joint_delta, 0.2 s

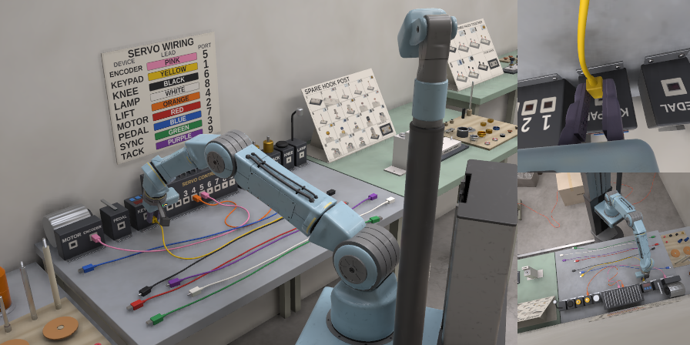R joints 16 63 -5 58 -9 41 -2, 771 -246 852, 36 -19 -92, 45 89 -1, 16. Torso joints 501. Base. Camera -150 1066 1705, 36 -84 -41, -93 -38 -3

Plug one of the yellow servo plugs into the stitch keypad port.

R503517501462495528489484 B500500500
